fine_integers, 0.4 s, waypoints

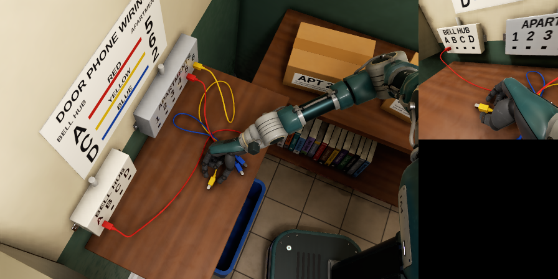R 458 -168 26, 20 64 -74, 96 -29 1, 14, tips 15 26 124, 15 68 125, 7 44 74, -10 40 66, -21 39 59. Base. Camera 413 198 1112, 6 -40 -91, -99 -13 -1
45832,-16786,2590,-20744,-15468,-8085,1447,1471,2616,12438,1536,6769,12526,666,4357,7371,-988,3985,6587,-2099,3913,5933,0,0,0

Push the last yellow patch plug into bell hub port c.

45947,-16828,1444,-20735,-15490,-8085,1454,1485,2609,12436,1527,6784,12522,659,4375,7309,-993,3977,6573,-2156,3920,5895,-5,5,2
